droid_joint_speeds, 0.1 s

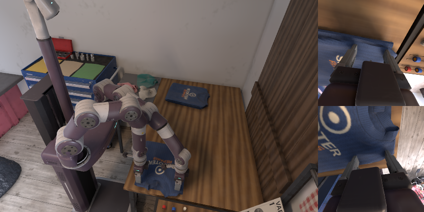R joints -27 37 43 100 -21 0 48, 323 -59 831, 0 0 -100, -1 -100 0, 80. L joints -27 77 11 44 0 48 26, 540 -57 827, 0 0 -100, -1 -100 0, 80. Torso joints 780. Base. Camera 511 -677 1865, -12 76 -64, 98 18 3

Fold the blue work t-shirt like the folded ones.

[0.00, 0.01, 0.05, -0.06, 0.00, 0.00, 0.00, 0.15, 0.00, 0.06, -0.02, -0.05, 0.00, 0.00, 0.00, 0.15, 0.000, 0.000, 0.000, 0.00]
